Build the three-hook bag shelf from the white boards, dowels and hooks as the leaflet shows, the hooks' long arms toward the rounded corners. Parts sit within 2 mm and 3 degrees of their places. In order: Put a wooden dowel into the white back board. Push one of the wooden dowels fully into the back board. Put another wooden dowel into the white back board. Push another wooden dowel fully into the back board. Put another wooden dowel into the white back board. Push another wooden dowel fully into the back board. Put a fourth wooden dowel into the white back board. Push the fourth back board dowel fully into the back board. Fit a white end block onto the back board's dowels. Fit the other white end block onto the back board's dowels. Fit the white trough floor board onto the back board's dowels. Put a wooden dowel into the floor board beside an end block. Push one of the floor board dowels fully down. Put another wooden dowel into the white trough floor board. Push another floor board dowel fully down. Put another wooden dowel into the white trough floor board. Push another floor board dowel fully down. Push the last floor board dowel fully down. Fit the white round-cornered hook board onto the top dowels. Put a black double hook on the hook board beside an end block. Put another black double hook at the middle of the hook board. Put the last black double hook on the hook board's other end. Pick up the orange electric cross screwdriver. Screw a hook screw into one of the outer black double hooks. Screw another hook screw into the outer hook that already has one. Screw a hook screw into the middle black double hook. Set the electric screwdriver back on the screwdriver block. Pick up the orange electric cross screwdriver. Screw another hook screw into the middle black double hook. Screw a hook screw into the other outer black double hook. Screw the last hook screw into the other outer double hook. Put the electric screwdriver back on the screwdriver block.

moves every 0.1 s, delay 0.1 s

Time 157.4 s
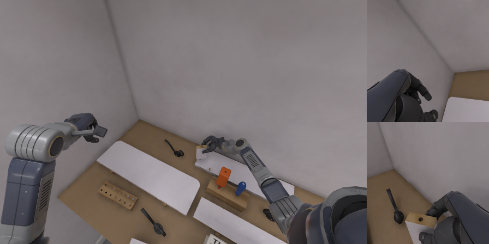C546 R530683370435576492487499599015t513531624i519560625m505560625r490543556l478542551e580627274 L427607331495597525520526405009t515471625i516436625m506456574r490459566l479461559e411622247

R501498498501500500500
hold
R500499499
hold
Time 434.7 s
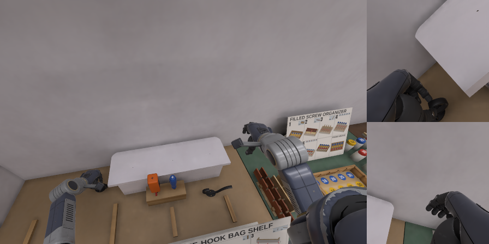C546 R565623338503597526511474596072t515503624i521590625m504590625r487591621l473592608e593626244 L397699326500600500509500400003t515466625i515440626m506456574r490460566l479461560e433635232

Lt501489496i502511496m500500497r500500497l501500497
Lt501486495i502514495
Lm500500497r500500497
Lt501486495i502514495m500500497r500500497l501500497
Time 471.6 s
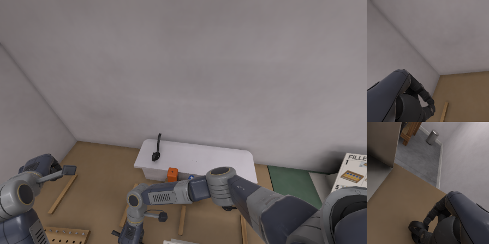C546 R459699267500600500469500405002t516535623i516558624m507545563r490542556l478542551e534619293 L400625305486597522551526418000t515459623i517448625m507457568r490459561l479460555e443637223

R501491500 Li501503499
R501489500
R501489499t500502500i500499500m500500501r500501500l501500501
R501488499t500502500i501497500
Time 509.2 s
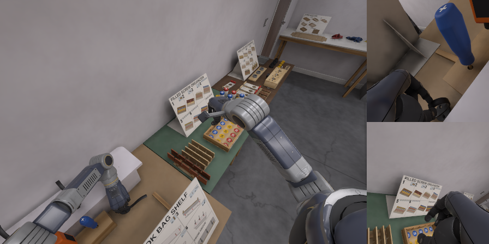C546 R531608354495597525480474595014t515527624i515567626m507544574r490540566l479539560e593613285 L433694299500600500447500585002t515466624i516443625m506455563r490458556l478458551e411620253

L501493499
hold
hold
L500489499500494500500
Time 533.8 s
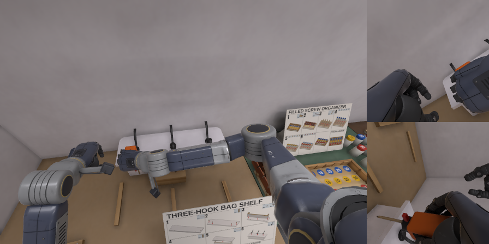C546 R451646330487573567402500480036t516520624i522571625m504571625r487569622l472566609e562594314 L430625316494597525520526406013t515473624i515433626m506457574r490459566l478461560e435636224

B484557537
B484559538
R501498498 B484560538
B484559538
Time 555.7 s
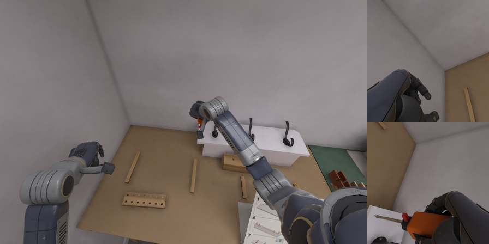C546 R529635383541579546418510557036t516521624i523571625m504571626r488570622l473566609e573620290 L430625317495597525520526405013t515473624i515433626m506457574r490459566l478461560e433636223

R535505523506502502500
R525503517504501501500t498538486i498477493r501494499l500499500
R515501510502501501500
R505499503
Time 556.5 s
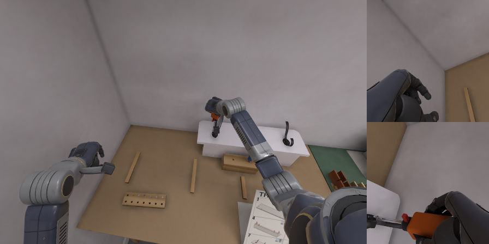C546 R546638396540577551420502560036t515520624i522571625m504571626r488570622l473566609e577619289 L430625317494597525520526405013t515473624i515433626m506457574r490459566l478461560e433636223

hold
hold
R501500495
R502502492
R502504492
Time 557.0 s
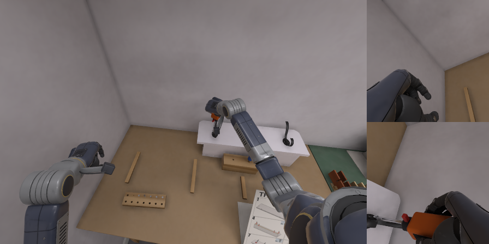C546 R546639395540576551420502560036t515520624i522571625m504571626r488570622l472566609e577620288 L430625317494597525520526405013t515473624i515433626m506457574r490459566l478461560e433636222

R501503495
R500501497
hold
hold
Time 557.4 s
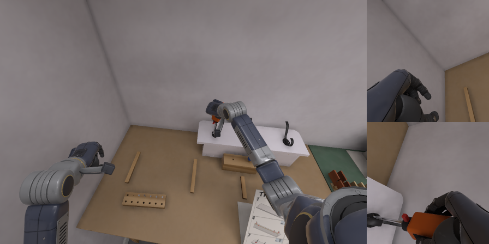C546 R546640394540576551420502560036t515520624i522571625m504571626r488570622l473566609e577621286 L430625317494597525520526405013t515473624i515433626m506457574r490459566l478461560e433636223

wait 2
Rt500539486m501489497
hold
R500498497
hold
R500498498
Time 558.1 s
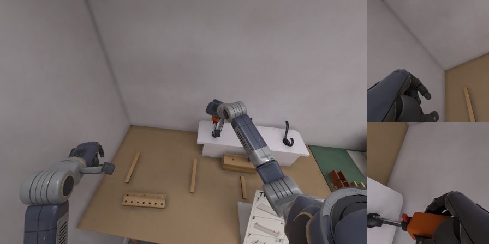C546 R546640393540576551420502560036t515520624i522571625m505571626r488570622l473567609e577621286 L430625317494597525520526405013t515473624i515433626m506457574r490459566l478461560e433636223

hold
hold
R499499499
R499500500
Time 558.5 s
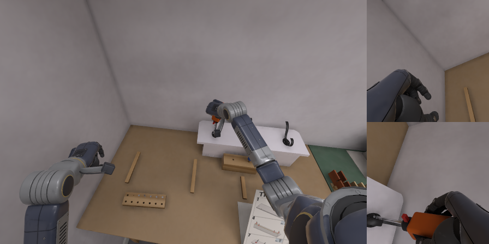C546 R546640393540576551420502560036t515520624i522571625m505571626r488570622l473567609e577622286 L430625317494597525520526405013t515473624i515433626m506457574r490459566l478461560e433636223

R499500500
R500501500
R500502500
R500503499
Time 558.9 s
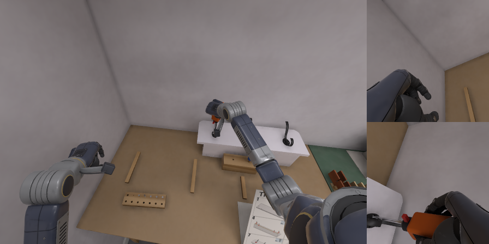C546 R546640394540576551420502560036t515520624i522571625m505571626r488570622l473567609e577621286 L430625317494597525520526406013t515473624i515433626m506457574r490459566l478461560e433636223

Rt502539486r500494498
hold
hold
R500498497
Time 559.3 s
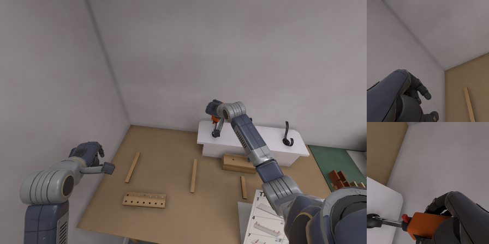C546 R546641395540576551420502560036t515520624i522570625m505571626r487569622l472567609e577621286 L430625317494597525520526406013t515473624i515433626m506457574r490459566l478461560e433636223

R499496497
R499496498
R500496498
R500496498
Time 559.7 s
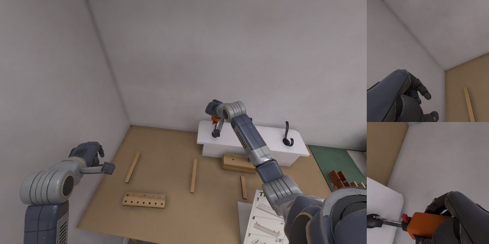C546 R546641394540577551420502560036t515520624i522571625m505571626r487569622l473566609e577621286 L430625317494597525520526405013t515473624i515433626m506457574r490459566l478461560e433636223

hold
hold
R500498499
R500499500
R500500500
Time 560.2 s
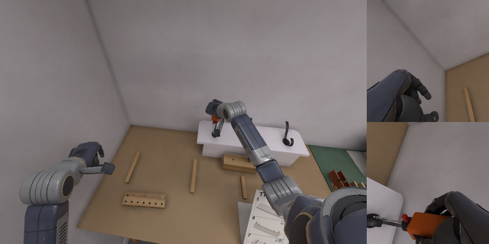C546 R546640394540576551420502560036t515520624i522571625m505571626r487569622l473566609e577621286 L430625317494597525520526406013t515473624i515433626m506457574r490459566l478461560e433636223

R499500500
R499501499
hold
R500500498
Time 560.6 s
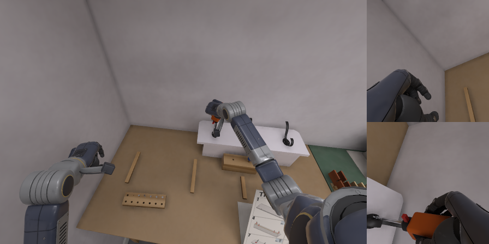C546 R546641394540576551420502560036t515520624i522571625m505571626r487569622l473566609e577621286 L430625317494597525520526405013t515473624i515433626m506457574r490459566l478461560e433636223

R500500498
hold
hold
R500497498
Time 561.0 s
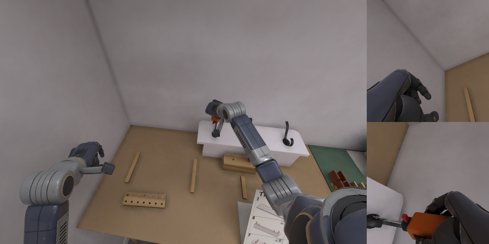C546 R546641395540576551420502560036t515520624i522570625m505571626r487569622l473566609e577621286 L430625317494597525520526406013t515473624i515433626m506457574r490459566l478461560e433636223

R500495497
R500495498
R499496498
hold
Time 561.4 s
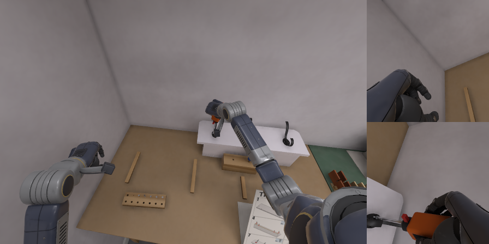C546 R546641394540577551420502560036t515520624i522571625m505571626r487569622l473566609e577621286 L430625317494597525520526405013t515473624i515433626m506457574r490459566l478461560e433636223

hold
R500499499
R500500500
R500501500t503539486i498478493
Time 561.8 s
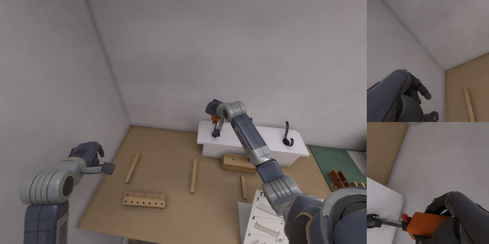C546 R546641394540576551420502560036t515520624i522571625m505571626r487569622l473566609e577621286 L430625317494597525520526406013t515473624i515433626m506457574r490459566l478461560e433636223

R500501499
R500501498
hold
hold
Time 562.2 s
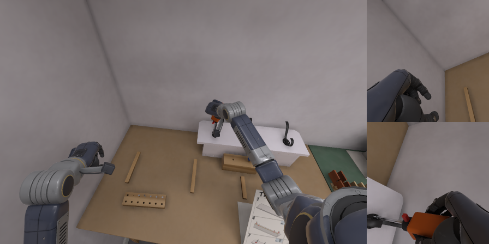C546 R546641394540576551420502560036t516520624i520571625m504571626r487569622l473566609e577621286 L430625317494597525520526406013t515473624i515433626m506457574r490459566l478461560e433636223

hold
R501499499
hold
R502499499
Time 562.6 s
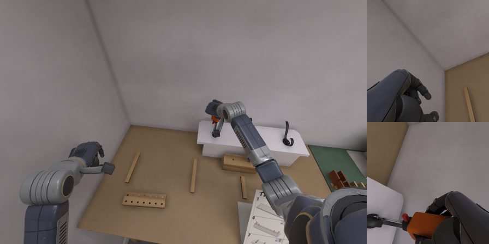C546 R546641394540576551420502560036t516520624i520571625m504571626r487569622l473566609e577621286 L430625317494597525520526406013t515473624i515433626m506457574r490459566l478461560e433636223

R501499499
hold
hold
R499499500
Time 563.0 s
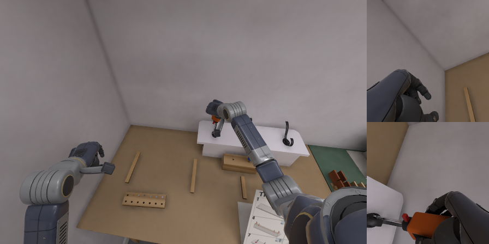C546 R547641395540576551420502560036t516520624i520571625m504571626r487569622l473566609e577621286 L430625317494597525520526405013t515473624i515433626m506457574r490459566l478461560e433636223

hold
hold
hold
R501499499t501539486r501495499l499500500
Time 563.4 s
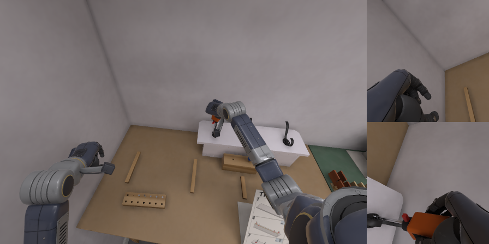C546 R546641395540576551420502560036t516520624i520571625m504571626r487569622l473566609e577621287 L430625317494597525520526405013t515473624i515433626m506457574r490459566l478461560e433636223

hold
hold
R501499498l501501500
hold
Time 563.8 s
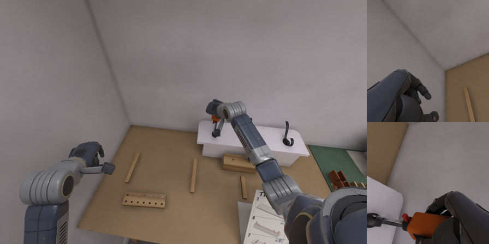C546 R547641395540576551420502560036t515520624i520571625m504571626r487569622l472566609e577621287 L430625317494597525520526406013t515473624i515433626m506457574r490459566l478461560e433636223

hold
R500499499
R499499500
hold
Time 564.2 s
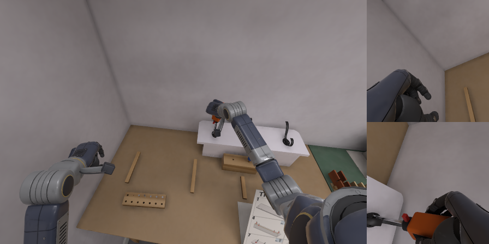C546 R547641395540576551420502560036t515520624i520571625m504571626r487569622l473567609e577621287 L430625317494597525520526406013t515473624i515433626m506457574r490459566l478461560e433636223

hold
hold
R501498498
hold
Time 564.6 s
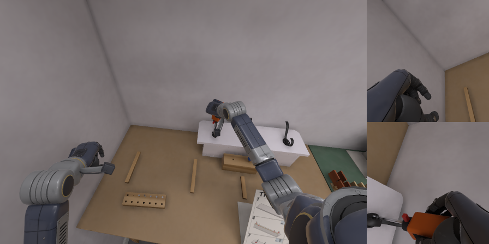C546 R547641395540576551420502560036t515520624i520571625m504571626r487569622l473567609e577621287 L430625317494597525520526405013t515473624i515433626m506457574r490459566l478461560e433636223

hold
hold
R500495499
R500491499
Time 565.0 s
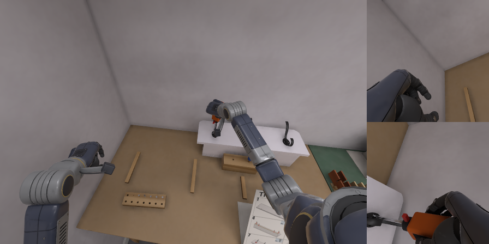C546 R547641395540577551420502560036t515520624i520571625m504571626r487569622l473567609e577621287 L430625317494597525520526405013t515473624i515433626m506457574r490459566l478461560e433636223

R500489499
R500489498
hold
R499496498
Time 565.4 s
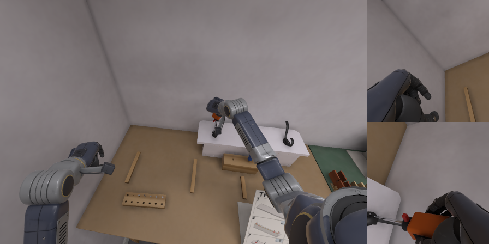C546 R547637395540576551420502560036t515520624i520571625m504571626r487569622l473567609e578620288 L430625317494597525520526405013t515473624i515433626m506457574r490459566l478461560e433636223

hold
hold
R499499497
R498499495
R498499496501500501500
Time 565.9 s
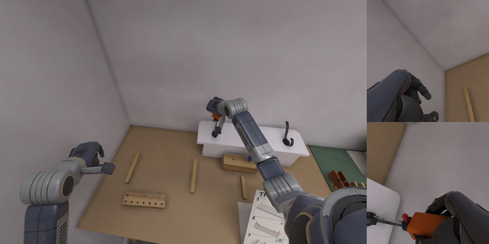C546 R547638395540576551420502560036t515520624i520571625m504571626r487569622l473567609e578620288 L430625317494597525520526405013t515473624i515433626m506457574r490459566l478461560e433636223

hold
R500498498500500500500
hold
hold
R499502498
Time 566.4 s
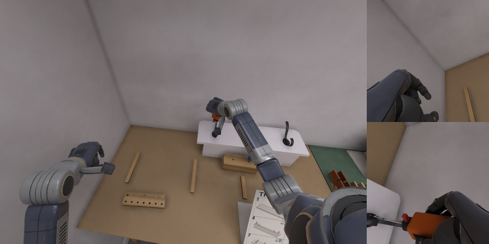C546 R546638394539576551420501560036t515520624i520571625m504571626r487569622l473567609e577621287 L430625317494597525520526405013t515473624i515433626m506457574r490459566l478461560e433636223

R499505497499500499500
R499505497
R499503498
Rt500539486i500478493l500499500
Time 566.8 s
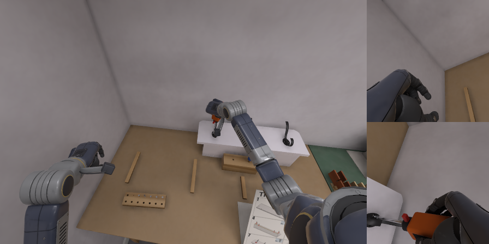C546 R546640394540577550420502560036t515520624i520571625m504571626r487569622l473567609e577621287 L430625317494597525520526405013t515473624i515433626m506457574r490459566l478461560e433636223

hold
hold
R500500499
R500501500
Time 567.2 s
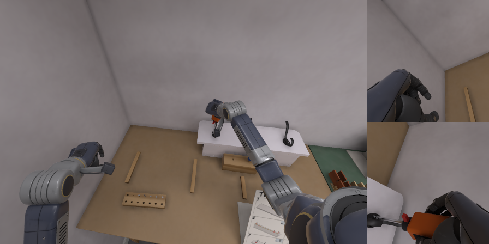C546 R546640394540577550420502560036t515520624i521571625m504571626r488569622l472566609e577621286 L430625317494597525520526405013t515473624i515433626m506457574r490459566l478461560e433636223

R500502499
R500501499
hold
R499499498
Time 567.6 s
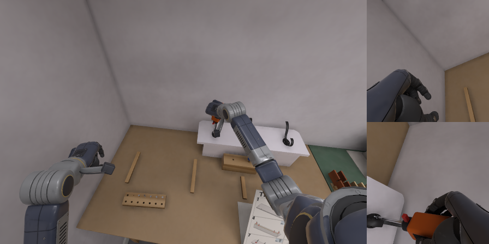C546 R546642394540577550420502560036t515520624i521571625m504571626r487569622l472566609e577621286 L430625317494597525520526405013t515473624i515433626m506457574r490459566l478461560e433636223

hold
hold
hold
hold
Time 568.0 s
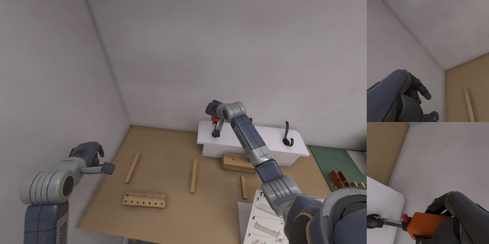C546 R546642394540577550420502560036t515520624i521571625m504571626r487569622l472566609e577621286 L430625317494597525520526405013t515473624i515433626m506457574r490459566l478461560e433636223

hold
R500500499
hold
hold
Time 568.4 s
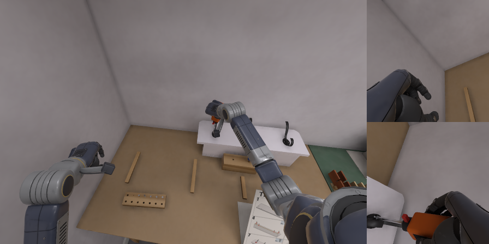C546 R546642395540577551420502560036t515520624i521571625m504571626r487569622l472566609e577621286 L430625317494597525520526406013t515473624i515433626m506457574r490459566l478461560e433636223

R500504498
R500507498
R500508498
hold
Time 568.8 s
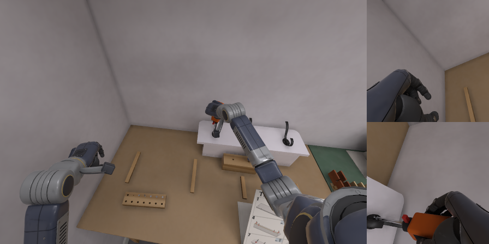C546 R546642395540576551420502560036t513520624i521570625m504571626r487569622l472567609e577622287 L430625317494597525520526406013t515473624i515433626m506457574r490459566l478461560e433636223

hold
Rt505540486
hold
hold
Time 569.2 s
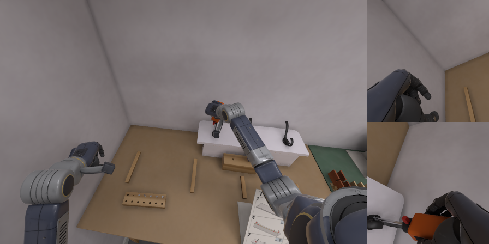C546 R546642395540576551420502560036t512519624i521569625m504571625r487570622l472567609e577622287 L430625317495597525520526406013t515473624i515433626m506457574r490459566l478461560e433636224

hold
R502503498
R502500498
R502499499t506540486i500480494m500490497
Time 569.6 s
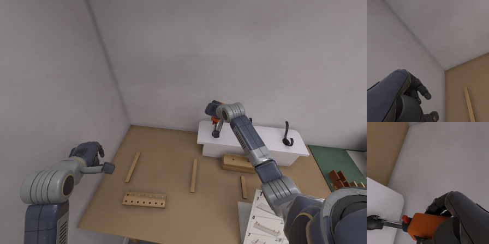C546 R546642395540576551420502560036t513519625i521570625m504570625r487569622l472567609e577622287 L430625317495597525520526406013t515473624i515433626m506457574r490459566l478461560e433636223

R502499499
hold
hold
hold
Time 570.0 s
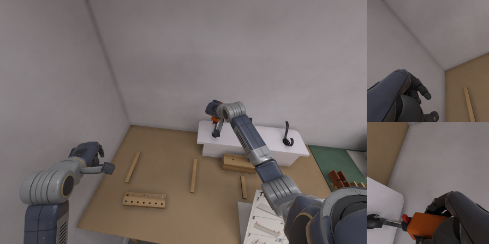C546 R546641395540577551420502560036t515519625i522570625m504570625r488569622l472566609e577621287 L430625317494597525520526406013t515473624i515433626m506457574r490459566l478461560e433636223

hold
hold
hold
hold
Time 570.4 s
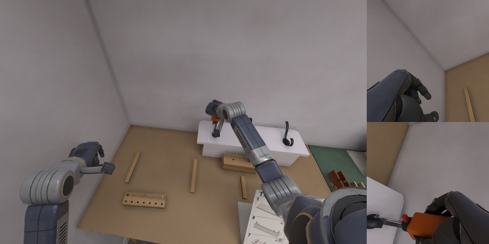C546 R546642395540577551420502560036t515519625i522570625m504570625r488569622l472566609e577621287 L430625317494597525520526406013t515473624i515433626m506457574r490459566l478461560e433636223

hold
R501501499
R501500500
Rr500495499l501501500
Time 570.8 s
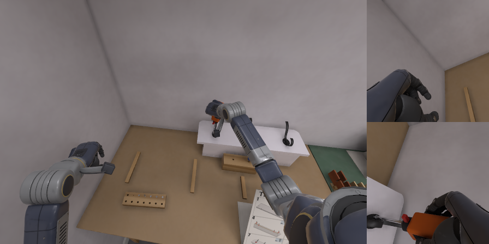C546 R546641395540577551420502560036t515519625i522570625m504570625r488569622l472566609e577621287 L430625317494597525520526406013t515473624i515433626m506457574r490459566l478461560e433636223

hold
hold
Rl501498499
hold
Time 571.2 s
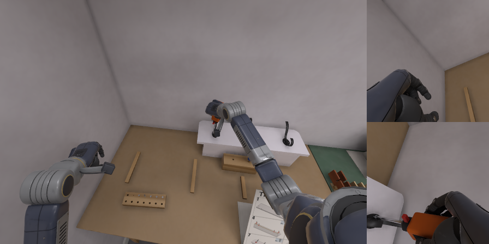C546 R546641395540577550420502560036t515519625i522570625m504570625r487569622l473567609e577621287 L430625317494597525520526406013t515473624i515433626m506457574r490459566l478461560e433636223

hold
R501500500
R501500501
hold
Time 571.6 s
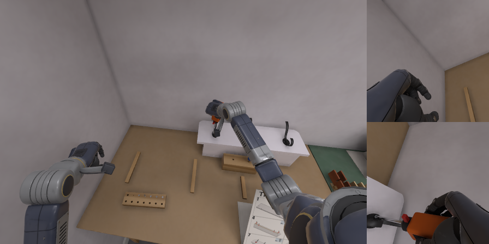C546 R547641395540577550420502560036t515519625i522570625m504570625r487569622l473566609e577621287 L430625317494597525520526406013t515473624i515433626m506457574r490459566l478461560e433636223

R501500500500500500500
Rt505540485r501495499l500499500
hold
R500500499
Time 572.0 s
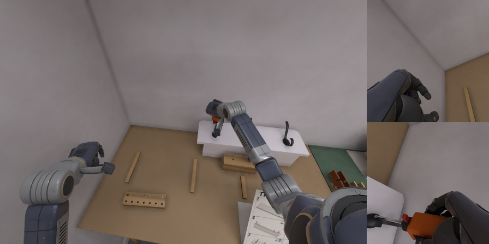C546 R547641395540577550420502560036t515519625i522570625m504570625r487569622l473566609e577621287 L430625317494597525520526406013t515473624i515433626m506457574r490459566l478461560e433636223

hold
hold
R501500500
hold
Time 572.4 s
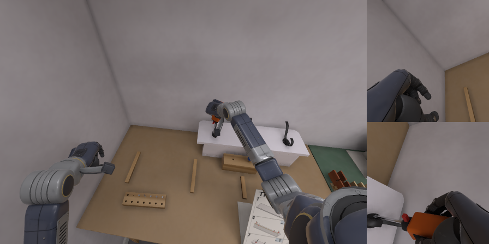C546 R547641395540577550420502560036t516520624i522570625m504570625r487569622l473566609e577621288 L430625317494597525520526406013t515473624i515433626m506457574r490459566l478461560e433636223

R501500500
hold
hold
hold
